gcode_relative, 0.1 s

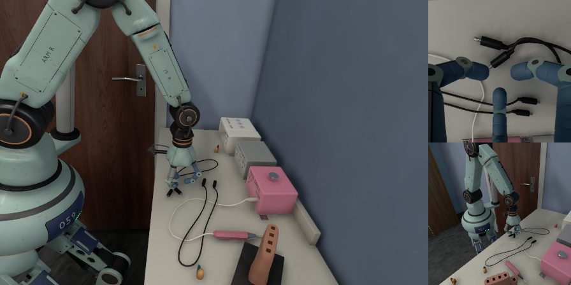R 322 169 43, 0 0 -100, 26 97 0, 29, tips 0 -22 133, 19 11 133, -19 11 133. Base. Camera 499 -450 554, -11 87 -47, 97 19 12

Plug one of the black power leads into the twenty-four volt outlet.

G91 G1 X0.2 Y1.2 Z-7.9 A0.0 B0.0 C-1.5 S28.7
